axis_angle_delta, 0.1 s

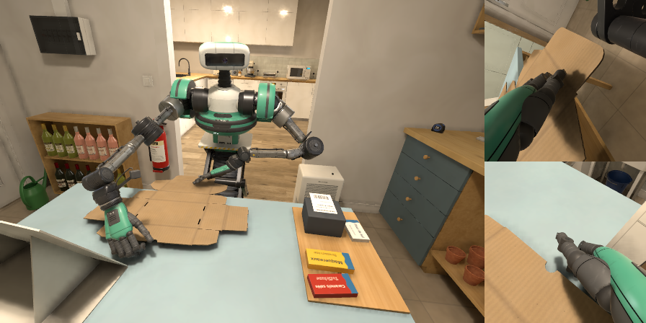R 677 -143 821, -36 33 -87, 90 38 -23, 0, tips 64 96 79, 23 80 105, 5 84 111, -13 79 106, -31 69 91. L 289 0 764, 37 -10 -93, 13 99 -5, 29, tips 55 -104 75, 26 -144 96, 4 -153 101, -18 -145 98, -40 -123 85. Base. Camera 1166 190 1341, -90 -7 -43, -10 99 4

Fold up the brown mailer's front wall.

right position: 0.0 0.1 -0.2; rotation: -0.80 0.56 0.23 0.5; thumb: 0.0 0.0 0.0; index: 0.0 0.0 -0.1; middle: 0.0 0.0 0.0; ring: 0.0 0.0 0.0; little: 0.0 0.0 0.0
left position: -0.1 0.0 -0.4; gripper: 2.9; thumb: 0.0 0.0 0.0; index: 0.0 0.0 0.0; middle: 0.1 -0.1 0.0; ring: 0.0 0.0 0.1; little: 0.0 0.0 0.0
base: 0.0 0.0 0.0
